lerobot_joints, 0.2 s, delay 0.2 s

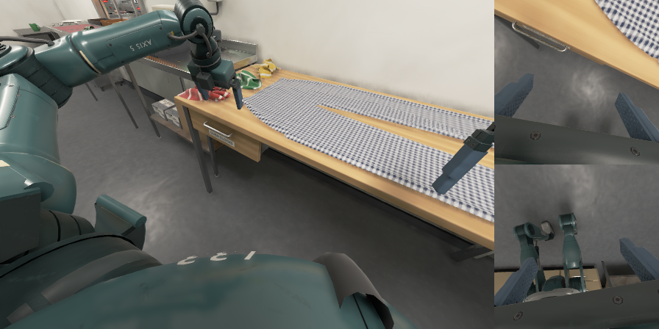R joints 134 47 -118 106 -51 96 51, 374 -223 990, -21 0 -98, 0 -100 0, 110. L joints 107 61 -91 100 -95 86 39, 524 324 959, 37 3 -93, 0 -100 -3, 110. Torso joints 267. Base. Head 26 46. Camera 102 35 1196, 63 30 -72, 43 -90 0
{"right_j1.pos": 134.4, "right_j2.pos": 47.5, "right_j3.pos": -118.5, "right_j4.pos": 106.4, "right_j5.pos": -51.4, "right_j6.pos": 96.1, "right_j7.pos": 51.3, "right_grip.pos": 100, "left_j1.pos": 106.6, "left_j2.pos": 61.1, "left_j3.pos": -91.4, "left_j4.pos": 100.1, "left_j5.pos": -94.8, "left_j6.pos": 86.0, "left_j7.pos": 38.7, "left_grip.pos": 100, "t1.pos": 267.3, "forward.pos": 0.0, "left.pos": 0.0, "turn_left.pos": 0.0, "pan.pos": 25.8, "tilt.pos": 45.8}

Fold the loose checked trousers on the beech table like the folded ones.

{"right_j1.pos": 134.4, "right_j2.pos": 47.5, "right_j3.pos": -118.5, "right_j4.pos": 106.4, "right_j5.pos": -51.4, "right_j6.pos": 96.1, "right_j7.pos": 51.3, "right_grip.pos": 100, "left_j1.pos": 107.0, "left_j2.pos": 61.1, "left_j3.pos": -91.9, "left_j4.pos": 100.4, "left_j5.pos": -96.0, "left_j6.pos": 86.4, "left_j7.pos": 39.0, "left_grip.pos": 100, "t1.pos": 267.1, "forward.pos": 0.0, "left.pos": 0.0, "turn_left.pos": 0.0, "pan.pos": 25.7, "tilt.pos": 45.8}
